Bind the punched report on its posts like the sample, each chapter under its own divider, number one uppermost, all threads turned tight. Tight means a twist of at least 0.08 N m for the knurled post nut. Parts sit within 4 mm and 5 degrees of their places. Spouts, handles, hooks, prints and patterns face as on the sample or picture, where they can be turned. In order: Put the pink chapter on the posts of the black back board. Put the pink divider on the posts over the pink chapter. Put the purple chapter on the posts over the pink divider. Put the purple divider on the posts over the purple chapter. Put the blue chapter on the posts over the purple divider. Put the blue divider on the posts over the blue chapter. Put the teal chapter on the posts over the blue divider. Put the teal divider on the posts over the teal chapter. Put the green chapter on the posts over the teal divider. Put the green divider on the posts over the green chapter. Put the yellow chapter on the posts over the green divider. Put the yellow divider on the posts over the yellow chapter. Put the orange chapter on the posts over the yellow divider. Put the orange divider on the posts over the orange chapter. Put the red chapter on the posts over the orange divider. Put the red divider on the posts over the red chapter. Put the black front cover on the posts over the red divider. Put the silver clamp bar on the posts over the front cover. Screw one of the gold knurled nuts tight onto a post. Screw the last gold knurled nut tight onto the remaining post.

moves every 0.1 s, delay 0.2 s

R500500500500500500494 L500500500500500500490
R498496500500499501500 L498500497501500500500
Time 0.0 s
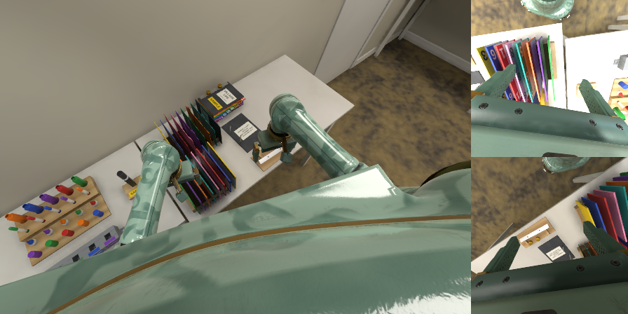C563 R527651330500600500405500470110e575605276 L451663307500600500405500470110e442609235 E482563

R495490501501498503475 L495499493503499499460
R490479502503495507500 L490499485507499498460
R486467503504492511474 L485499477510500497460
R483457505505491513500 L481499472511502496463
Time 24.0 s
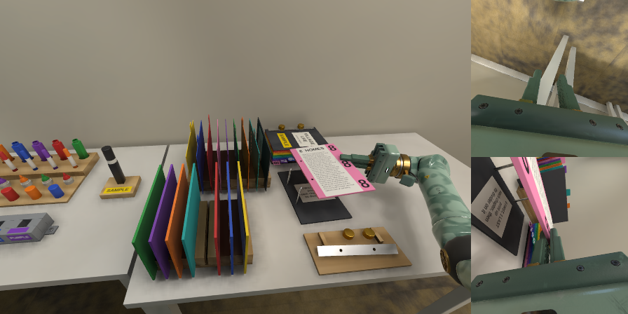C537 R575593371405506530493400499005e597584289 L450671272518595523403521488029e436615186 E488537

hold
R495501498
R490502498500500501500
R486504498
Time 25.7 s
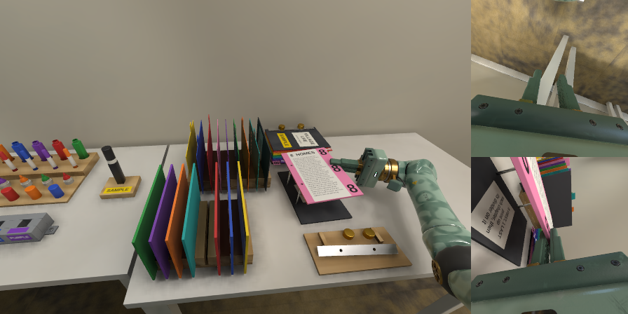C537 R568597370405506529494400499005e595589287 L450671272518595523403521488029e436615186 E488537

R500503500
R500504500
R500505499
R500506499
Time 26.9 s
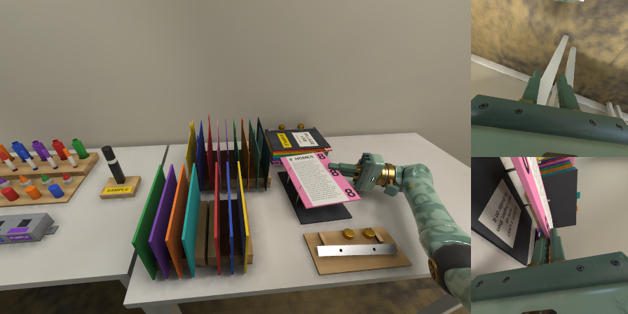C537 R568601370405506529493400499005e594589288 L450671272518595523403521488029e436615187 E488537

R500512499500500496512
R500510500500500496500
R500507500500500497530
hold
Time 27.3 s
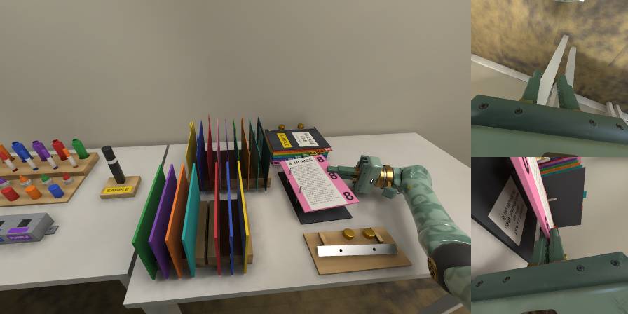C537 R568606370405511529488401499017e593589288 L450671272518595523403521488029e436615186 E488537

hold
hold
R500500499500500500522
R503500498
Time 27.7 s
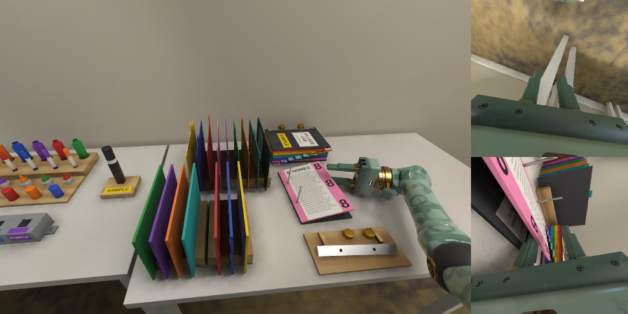C537 R568607370405513529486401499043e593589288 L450671272518595523403521488029e436615187 E488537

R507499497
R515498495
R520497494500500499492
R517494494499499495500
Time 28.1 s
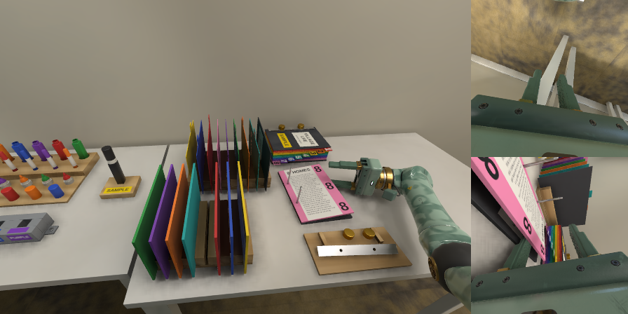C537 R570607370405513529487401499065e595588288 L450671272518595523403521488029e436615186 E488537

R508489495498498491478
R494484496497498486500
R482481497497497483486
R473479497497497481500
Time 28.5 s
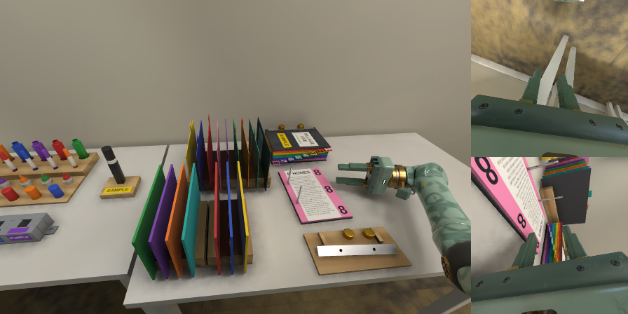C537 R576604368406522528478403501043e599587285 L450671272518595523403521488029e436615187 E488537

R468478496498497480487
R465478494499496480500e503494503
R464478492500495481500e500491509
R462477492500496481500e498487513
